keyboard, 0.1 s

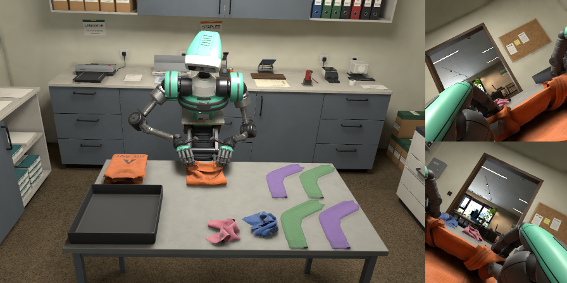R -81 954 1672, 33 64 -70, 13 -76 -63, 2, tips 19 43 122, 23 60 126, 5 59 126, -13 52 121, -27 53 109. L 63 953 1680, -26 63 -73, 5 76 64, 1, tips 17 -43 122, 20 -60 126, 3 -58 125, -12 -53 122, -28 -54 109. Base. Camera 1012, 1 44 90, 100 -3 0

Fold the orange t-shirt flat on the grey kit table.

R> a1 f4 w6 k1 x2 L> f3 w6 k1 x1 middle 0 1 0
